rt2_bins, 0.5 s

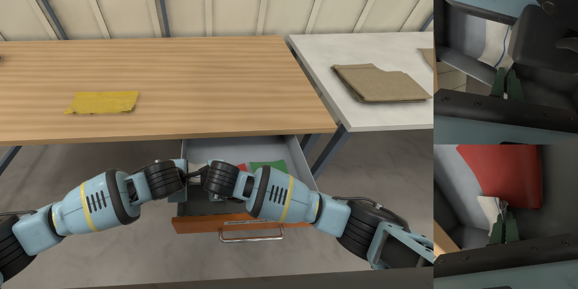R 507 -9 744, 48 9 -88, -88 -2 -48, 4. L 501 76 762, 47 -12 -87, -88 -1 -48, 8. Base. Head -3 50. Camera 183 -4 1323, 64 -3 -77, -5 -100 0

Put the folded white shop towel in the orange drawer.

0 110 128 145 128 128 128 205 111 128 144 128 128 128 204 128 128 128 128 128
